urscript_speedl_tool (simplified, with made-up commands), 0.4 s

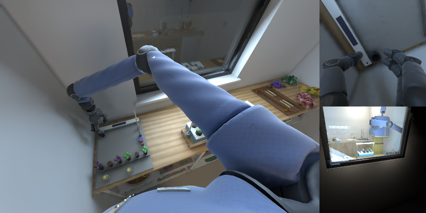R -440 742 468, 1 100 -1, -19 -1 -98, 54, tips 0 -39 176, 15 38 178, -15 38 178. Base. Camera 884, 0 74 67, 100 0 0

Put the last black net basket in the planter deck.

speedl(in_tool([-0.093, 0.041, 0.084, 0.00, 0.00, 0.00]), a=5)
rq_move(164)
set_thumb([0.000, 0.000, 0.000])
set_index([0.000, 0.000, 0.000])
set_middle([0.000, 0.000, 0.000])
set_base([0.000, 0.000, 0.000])
